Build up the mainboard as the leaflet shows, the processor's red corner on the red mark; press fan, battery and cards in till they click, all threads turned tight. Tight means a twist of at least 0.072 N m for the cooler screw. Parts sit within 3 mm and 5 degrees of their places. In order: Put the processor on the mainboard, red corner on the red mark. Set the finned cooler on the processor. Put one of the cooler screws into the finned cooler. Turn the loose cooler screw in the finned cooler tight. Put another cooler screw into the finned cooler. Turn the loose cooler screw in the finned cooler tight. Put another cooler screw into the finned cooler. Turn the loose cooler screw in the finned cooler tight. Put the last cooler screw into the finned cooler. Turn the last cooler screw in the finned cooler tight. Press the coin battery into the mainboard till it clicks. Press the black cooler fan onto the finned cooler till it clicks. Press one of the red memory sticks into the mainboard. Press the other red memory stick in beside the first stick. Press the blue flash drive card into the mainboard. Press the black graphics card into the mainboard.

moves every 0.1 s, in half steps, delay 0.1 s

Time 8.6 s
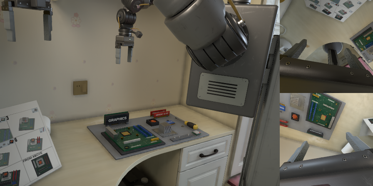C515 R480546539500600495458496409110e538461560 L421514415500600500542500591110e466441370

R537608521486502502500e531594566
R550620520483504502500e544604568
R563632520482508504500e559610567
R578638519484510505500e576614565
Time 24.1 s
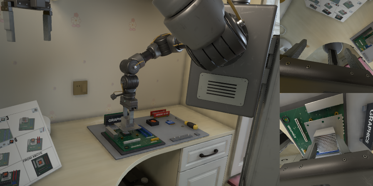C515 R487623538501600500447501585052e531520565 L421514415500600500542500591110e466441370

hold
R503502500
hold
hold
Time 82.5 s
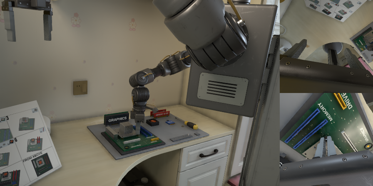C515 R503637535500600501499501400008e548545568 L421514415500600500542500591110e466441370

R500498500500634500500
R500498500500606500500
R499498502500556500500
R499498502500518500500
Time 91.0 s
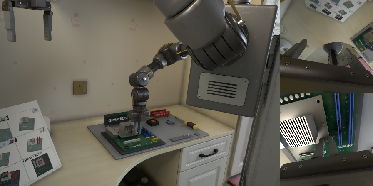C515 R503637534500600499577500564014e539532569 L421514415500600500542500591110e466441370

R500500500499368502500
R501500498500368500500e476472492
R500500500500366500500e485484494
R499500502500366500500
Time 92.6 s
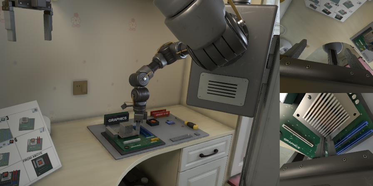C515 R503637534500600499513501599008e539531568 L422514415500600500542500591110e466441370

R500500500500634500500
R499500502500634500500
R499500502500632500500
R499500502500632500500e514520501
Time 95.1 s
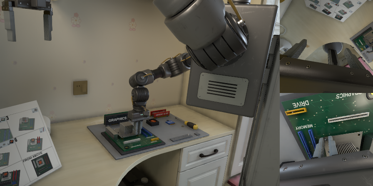C515 R503637535500600500418500442014e550549567 L421514415500600500542500591110e466441370

R500500500500428500500
R501500498500390500500e488478506
R500500500500376500500
R499500502502372501500
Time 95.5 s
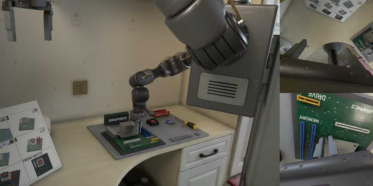C515 R503637534500600500457500410014e549547567 L422514415500600500542500591110e466441370

R500500500500374500500
R503500500500372500500
R500500500500374500500e486476505
R500500500500372500500
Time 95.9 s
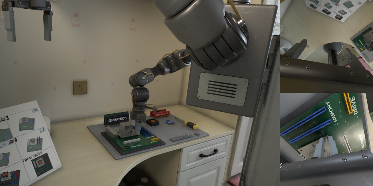C515 R503637534499600500550500413014e546542569 L421514415500600500542500591110e466441370

R500500500500372500500
R500500500500374500500
R500500500499374502500e486476502
R502500501499374502500
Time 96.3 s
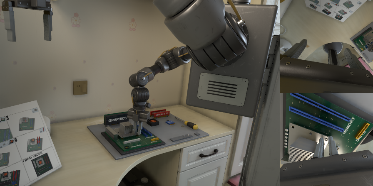C515 R503637534499600500598500481014e544537569 L421514415500600500542500591110e466441370

R502500501500372500500
R500500500502372501500
R498500499500372500500e480472497
R498500499500374500500
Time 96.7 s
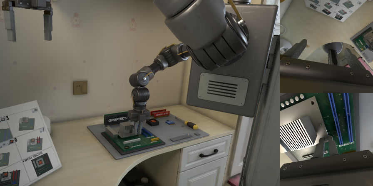C515 R503637535499600500584501554014e541534569 L422514415500600500542500591110e466441370

R499500502500374500500
R502500501500374500500
R500500500499374502500e479472494
R500500500499372502500
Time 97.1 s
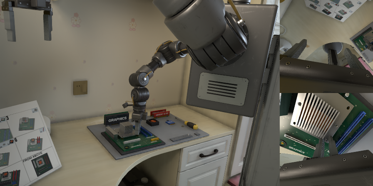C515 R503637535500600499504501600014e537528568 L422514415500600500542500591110e466441370

R500500500500374500500e488486496
R500500500500374500500
R500500500500372500500e498500499
R500500500500372500500e498500499
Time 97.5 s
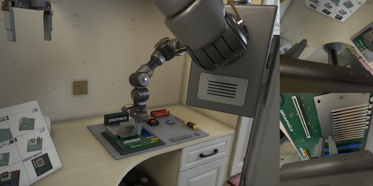C515 R503637535500600499435500576014e535525567 L421514415500600500542500591110e466442370

R500500500500372500500e503506500
R500500500500374500500
R500500500500374500500
R500500500500398500486
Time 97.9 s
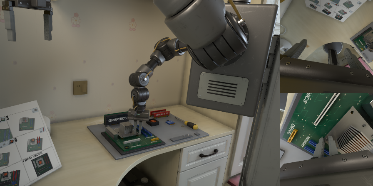C515 R503637535500600500401500489014e533524566 L422514415500600500542500591110e465441370

R500500500500444500500
hold
hold
hold
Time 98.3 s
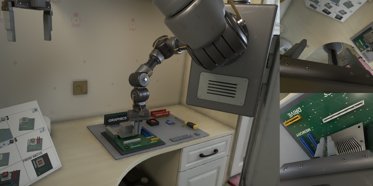C515 R503637535500600500406500465008e532523566 L421514415500600500542500591110e465441370

hold
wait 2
R500500500500546500500
R500500500500594500500
R500500500500622500500
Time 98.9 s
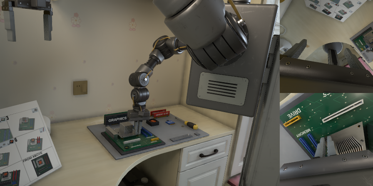C515 R503637535500600500404500474008e532524566 L421514415500600500542500591110e465441370

R500500500500626500500
R500500500500624500500
R500500500500622500500e518522506
R500500500500596500500
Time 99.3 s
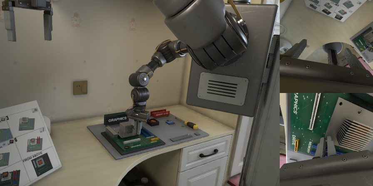C515 R503637535500600500421500562008e538530568 L422514415500600500542500591110e465441370

R500500500500564500500
R500500500500546500500
R500500500500542500500
R498500499500542500500
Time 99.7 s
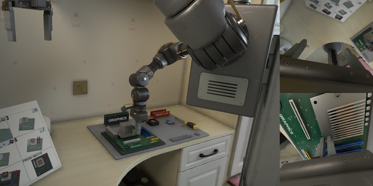C515 R503637535500600500456500590008e540532569 L422514415500600500542500591110e466441370

R498500499498546499500
R498500499498572499500
R498500499500596500500
R500500500500590500500
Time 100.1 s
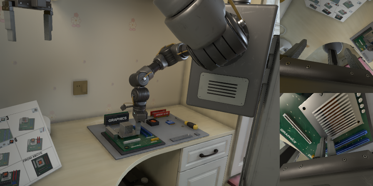C515 R503637535500600500495500600008e542535569 L422514415500600500542500591110e466441370

R500500500500566500500e506506502
R500500500500546500500
R500500500500542500500
R500500500500542500500
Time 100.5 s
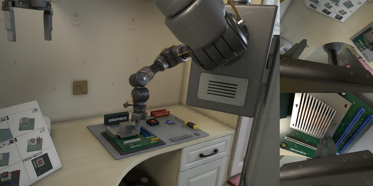C515 R503637534500600500539500592008e543536569 L422514415500600500542500591110e466442370

R500500500500546500500
R499500502499572502500
R499500502499596502500
R499500502498588499500
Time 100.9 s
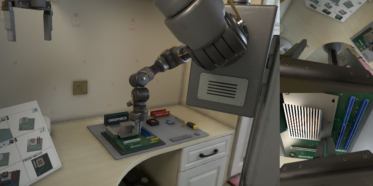C515 R503637534499600500572501569008e545539569 L421514415500600500542500591110e466442370

R499500502498566499500
R499500502500546500500
R499500502499542502500
R499500502500542500500
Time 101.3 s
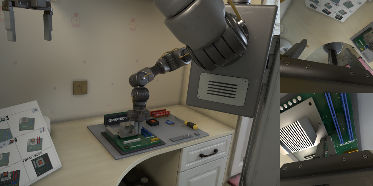C515 R503637534500600499593500536008e546541569 L421514415500600500542500591110e466441370

R499500502500548500500
R499500502500572500500e506508499
R499500502500602500500
R499500502500620500500
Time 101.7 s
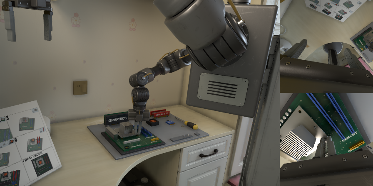C515 R503637534500600500600500492008e547543568 L421514415500600500542500591110e466442370

R499500502500618500500
R500500500500594500500
R500500500500566500500
R500500500500548500500e500498500
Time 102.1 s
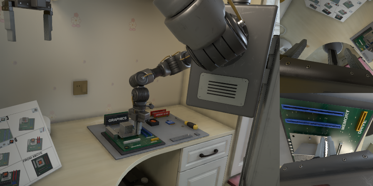C515 R503637534500600500570500429008e549547568 L421514415500600500542500591110e466442370

R500500500500542500500e493488502
R500500500500540500500
R500500500500546500500
R500500500500572500500e503504500
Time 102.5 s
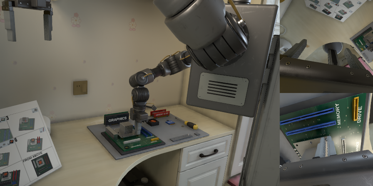C515 R503637535500600500550500413008e548545568 L422514415500600500542500591110e466441370

R500500500500596500500e496494502
R500500500500590500500
R500500500500496500500e500500500
hold
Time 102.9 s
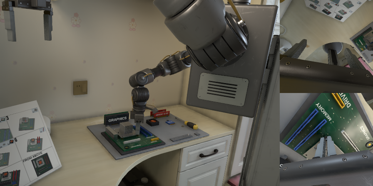C515 R503637535500600500498500400008e548545568 L422514415500600500542500591110e466442370

hold
hold
hold
R500500500500542500500e497498500
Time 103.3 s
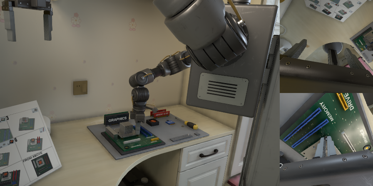C515 R503637535500600500515500401008e548546568 L422514415500600500542500591110e466441370

R500500500500584500500e497498500
R500500500500610500500
R500500500500614500500
R501500498500614500500
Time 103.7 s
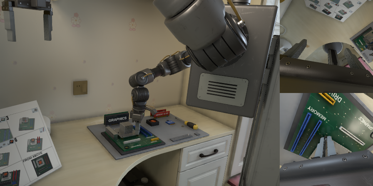C515 R503637535500600500471500404008e548546568 L421514415500600500542500591110e466442370

R500500500500606500500
R500502500500572500500
R500502500500534500500
hold
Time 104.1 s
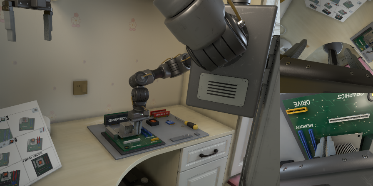C515 R503637535500600500418500443008e550549567 L422514415500600500542500591110e466442370

hold
hold
R500502500500498500510
R500502500500498500506
hold
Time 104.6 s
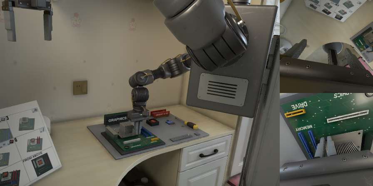C515 R503637535500600500416500446010e550550567 L422514415500600500542500591110e466442370

hold
R498496499500474500500e495488504
R500490500500428500500e487468510
R500480500500388500500e484458515
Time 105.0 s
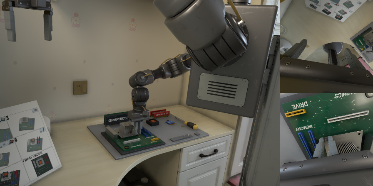C515 R503637534500600500418500442014e550549567 L422514415500600500542500591110e466442370

R500474500500374500500e478446516
R501472498500370500500e476444515
R502472501500372500500
R502472501500370500500
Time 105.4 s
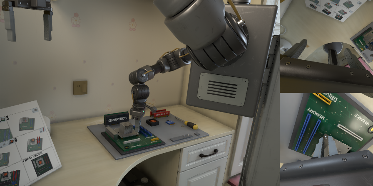C515 R503632534500600500495500400014e545537570 L421514415500600500542500591110e466442370

R500470500498370499500
R516474502500390500508
R547480508500430500500e525472524
R582492514500454500500e556484535
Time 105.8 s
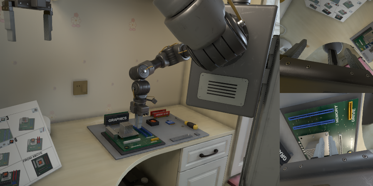C515 R504628535500600500563500422018e545533572 L421514415500600500542500591110e466441370

R613506520501454498500e580494540
R632518522500444500500e600502540
R636522522500436500500
R636522522498432499500
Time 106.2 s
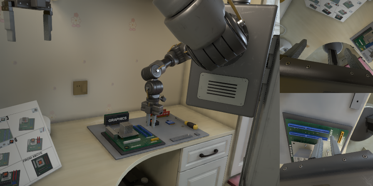C515 R527628539499600500588501453022e565531581 L422514415500600500542500591110e466441370

R634522521498430499500
R634524521500432500500
R630522520500438500500
R617520521500450500500
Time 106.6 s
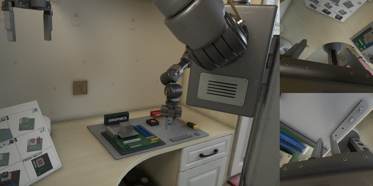C515 R550632543500600500600500492022e582531585 L421514415500600500542500591110e466441370

R592514517500464500500
R557510511500478500500
R525504504
hold
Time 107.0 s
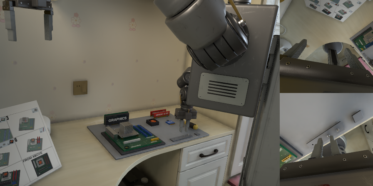C515 R569636546500600500598500518022e600528585 L422514415500600500542500591110e466441370

R500500500
hold
hold
hold
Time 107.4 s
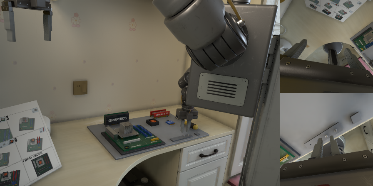C515 R569636546500600500598500520022e601528585 L421514415500600500542500591110e466441370

R498516499
R497532500
R498534499e484516498
R500524500
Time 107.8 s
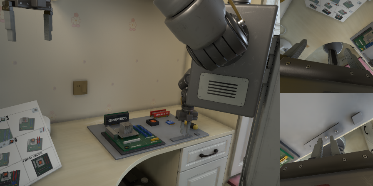C515 R569640546500600500598500519022e600530585 L421514415500600500542500591110e466441370

R500512500
hold
hold
R498500499500500500485
